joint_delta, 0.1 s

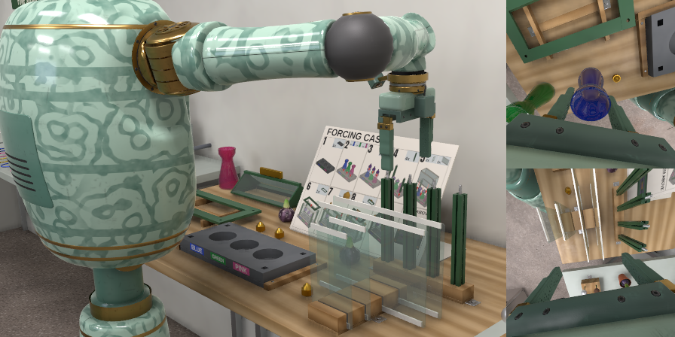R joints 109 78 -106 110 -121 106 -97, 396 -410 318, 0 1 -100, 99 10 0, 110. L joints 32 81 -54 120 94 -86 36, 319 396 159, 0 0 -100, -48 -88 0, 59. Torso joints 420. Base. Camera -515 -1159 600, 58 78 -24, 79 -61 -5

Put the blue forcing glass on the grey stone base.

R500500500499500500500500 L543446502545531395613494
